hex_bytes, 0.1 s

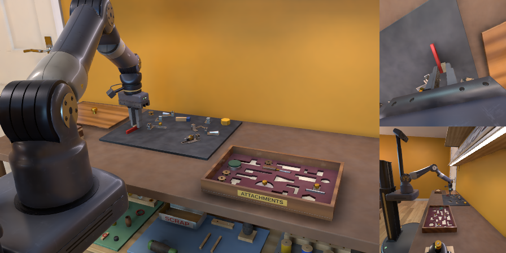R -224 488 1244, 0 100 0, -82 0 57, 18. Base. Camera 515, -2 38 92, 100 6 0

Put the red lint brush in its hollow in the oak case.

800800800800800800E63800800800
